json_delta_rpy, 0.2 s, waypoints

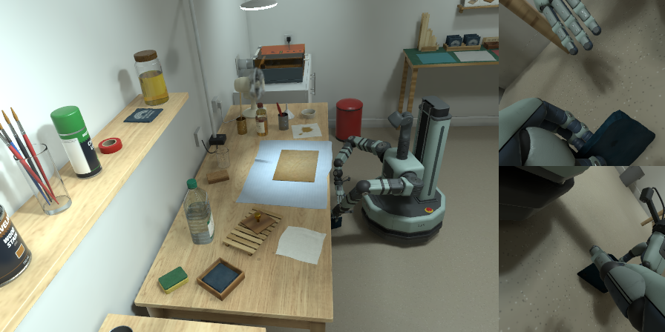R 369 -195 109, 1 1 -100, 16 99 1, 22, tips 46 87 62, 22 117 86, 4 127 88, -15 122 82. L 461 -23 86, -1 1 -100, -19 98 1, 14, tips 13 -26 104, 18 -53 106, 4 -53 105, -11 -53 102. Base. Camera 1059 1869 1858, -2 -84 -54, -99 9 -10

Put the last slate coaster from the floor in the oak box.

{"right": {"position": {"x": 0.0, "y": -0.1, "z": 0.0}, "grip": 0.28, "thumb": {"thumb_x": 0.7, "thumb_y": -0.5, "thumb_z": 0.0}, "index": {"index_x": 0.2, "index_y": 3.6, "index_z": -4.7}, "middle": {"middle_x": 0.0, "middle_y": 1.8, "middle_z": -3.0}, "ring": {"ring_x": 0.1, "ring_y": -0.4, "ring_z": -0.6}}, "left": {"position": {"x": 0.2, "y": 0.0, "z": 0.0}, "grip": 0.06, "thumb": {"thumb_x": 0.0, "thumb_y": -4.7, "thumb_z": 0.0}, "index": {"index_x": 0.0, "index_y": 5.4, "index_z": -0.1}, "middle": {"middle_x": 0.0, "middle_y": 3.8, "middle_z": 0.8}, "ring": {"ring_x": 0.0, "ring_y": 3.6, "ring_z": 0.0}}, "base": {"forward": 0.1, "left": 0.0, "turn_left": 0.0}}
